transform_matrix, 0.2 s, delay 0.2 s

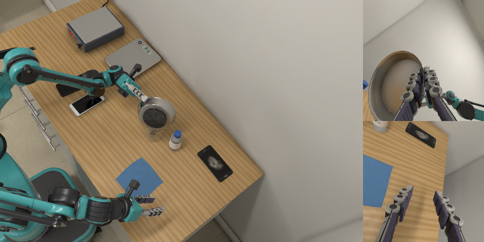R 415 -444 135, 68 -21 -71, 4 -95 32, 44. L 598 -126 239, -6 -87 48, -45 46 77, 5. Camera 175 -639 1330, 38 29 -88, 78 -61 13
right matrix: 0.736 0.040 0.675 0.415 0.248 -0.945 -0.213 -0.444 0.630 0.324 -0.706 0.135; gripper: 0.044
left matrix: 0.893 -0.446 -0.058 0.598 0.171 0.457 -0.873 -0.126 0.416 0.770 0.484 0.239; gripper: 0.005

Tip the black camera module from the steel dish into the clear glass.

right matrix: 0.736 0.040 0.676 0.415 0.248 -0.945 -0.214 -0.444 0.630 0.325 -0.706 0.135
left matrix: 0.859 -0.512 -0.031 0.597 0.164 0.331 -0.929 -0.121 0.486 0.793 0.369 0.249; gripper: 0.000
